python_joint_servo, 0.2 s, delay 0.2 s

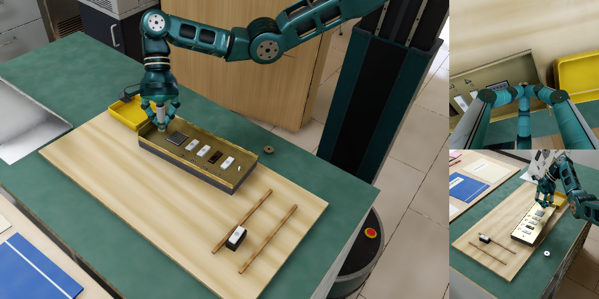R joints 46 51 55 41 -104 98, 507 -349 923, 1 -1 -100, -68 -73 1, 2, tips 0 -9 151, 8 5 151, -8 5 151. Torso joints 666. Base. Camera 1028 234 1591, -58 -42 -70, -62 79 4
arm.servo_j([0.811, 0.891, 0.965, 0.718, -1.816, 1.703])
arm.gripper.move(0.002)
arm.move_thumb(0.000, -0.009, 0.151)
arm.move_index(0.008, 0.005, 0.151)
arm.move_middle(-0.008, 0.005, 0.151)
torso.move(0.666)
base.move(0.000, 0.000, 0.000)

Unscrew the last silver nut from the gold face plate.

arm.servo_j([0.761, 0.708, 1.380, 0.409, -1.521, 2.559])
arm.gripper.move(0.008)
arm.move_thumb(0.000, -0.012, 0.153)
arm.move_index(0.011, 0.006, 0.153)
arm.move_middle(-0.010, 0.006, 0.153)
